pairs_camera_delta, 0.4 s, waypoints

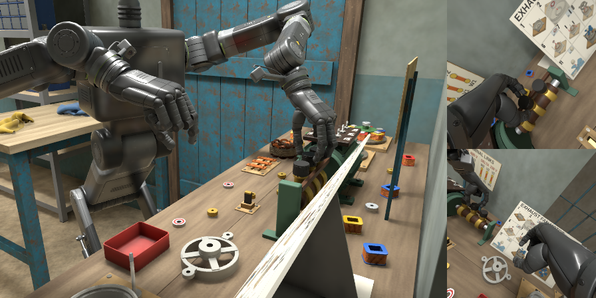R -75 -16 593, 33 88 33, 89 -18 -42, 15, tips 15 26 124, 15 68 125, 6 43 74, -10 41 66, -21 39 60. L 191 8 767, 0 95 32, -62 -25 74, 36, tips 14 -21 124, 24 -72 126, 7 -73 126, -10 -40 64, -22 -39 57. Camera 414, 1 -95 -32

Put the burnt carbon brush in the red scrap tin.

R: position x=+0 y=+0 z=+0 rotation rx=+0.0 ry=+0.0 rz=+0.1 grip=+1 thumb thumb_x=+1 thumb_y=+0 thumb_z=+1 index index_x=+0 index_y=+0 index_z=+0 middle middle_x=+0 middle_y=+0 middle_z=+0 ring ring_x=+0 ring_y=+0 ring_z=+0 little little_x=+0 little_y=+0 little_z=+0 | L: position x=+1 y=+1 z=-1 rotation rx=-0.2 ry=+33.9 rz=+11.9 grip=+1 thumb thumb_x=+0 thumb_y=+0 thumb_z=+0 index index_x=+0 index_y=+0 index_z=+0 middle middle_x=+0 middle_y=+0 middle_z=+0 ring ring_x=+0 ring_y=+0 ring_z=+1 little little_x=+1 little_y=+0 little_z=+2
